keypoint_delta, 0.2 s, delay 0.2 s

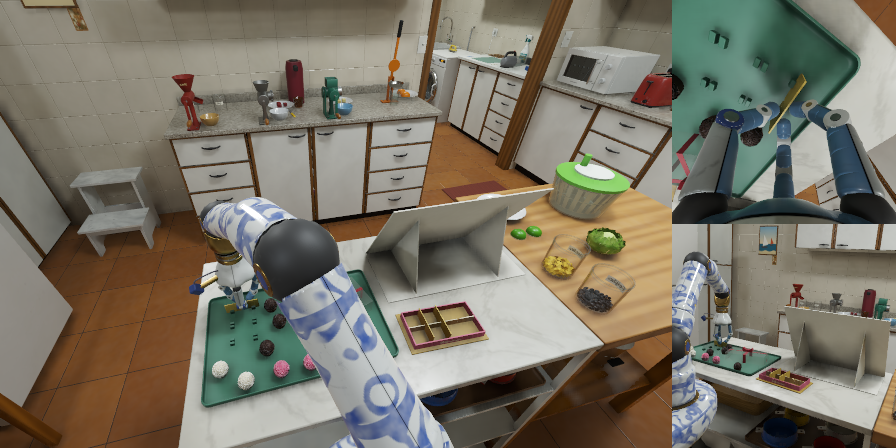R -231 615 489, 0 100 0, -27 0 96, 14, tips 0 -15 146, 14 8 146, -13 7 147. Base. Camera 651, 0 61 79, 100 0 0

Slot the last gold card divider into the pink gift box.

R500500500496500513503500487t500508500i494496500m507497500 B500500500
